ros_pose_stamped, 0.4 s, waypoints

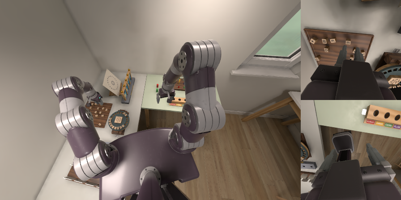R 358 -207 1009, 0 0 -100, 0 -100 0, 94. L 532 319 870, 0 0 -100, -42 -91 0, 27. Base. Camera 10 -15 1645, 50 -12 -86, -23 -97 0
right_pose: {position: {x: 0.3579, y: -0.2074, z: 1.0086}, orientation: {x: -1.000, y: 0.000, z: 0.001, w: 0.000}}
right_gripper: {position: 0.0940}
left_pose: {position: {x: 0.5323, y: 0.3187, z: 0.8700}, orientation: {x: -0.976, y: 0.217, z: 0.001, w: 0.000}}
left_gripper: {position: 0.0270}
base: {forward: 0.0000, left: 0.0000, turn_left: 0.000}

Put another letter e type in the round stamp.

right_pose: {position: {x: 0.3577, y: -0.2076, z: 1.0085}, orientation: {x: -1.000, y: 0.000, z: 0.001, w: 0.000}}
left_pose: {position: {x: 0.5387, y: 0.3269, z: 0.8638}, orientation: {x: -0.985, y: 0.174, z: -0.001, w: 0.002}}
base: {forward: 0.0000, left: 0.0002, turn_left: -0.001}
